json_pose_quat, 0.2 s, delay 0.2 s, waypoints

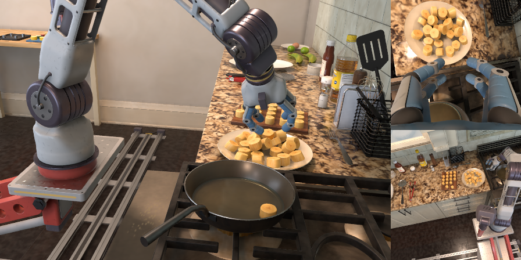R 837 -61 1082, 29 46 -84, 96 -14 26, 40, tips 18 -28 147, 18 28 147, -18 28 147, -18 -28 147. Base. Camera 742 -868 1398, -10 91 -40, 99 12 3
{"arm": {"position": [0.837, -0.061, 1.082], "rotation": [0.071, -0.704, -0.652, -0.274], "gripper": 0.040, "thumb": [0.018, -0.028, 0.147], "index": [0.018, 0.028, 0.147], "middle": [-0.018, 0.028, 0.147], "ring": [-0.018, -0.028, 0.147]}, "base": [0.000, 0.000, 0.000]}

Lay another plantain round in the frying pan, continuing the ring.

{"arm": {"position": [0.846, 0.043, 1.071], "rotation": [0.130, -0.639, -0.719, -0.241], "gripper": 0.039, "thumb": [0.018, -0.027, 0.147], "index": [0.018, 0.028, 0.146]}}
